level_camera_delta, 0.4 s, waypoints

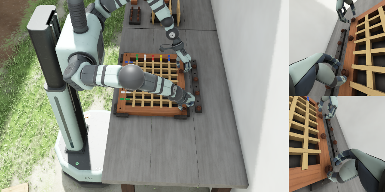R 202 1103 886, -1 100 1, 79 0 62, 32, tips 13 17 104, 20 62 105, 5 61 105, -8 34 52. L 213 1103 1149, -1 100 -1, -74 0 67, 32, tips 12 -17 104, 20 -62 106, 5 -61 105, -8 -34 53. Base. Camera 1160, 1 76 65, 100 -1 0

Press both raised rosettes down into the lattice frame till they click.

R516503512500499500501t500499500i500501500m500500500r500499503 L514502487500500499501t500500500i500500500m500500500r500500502 B500500500
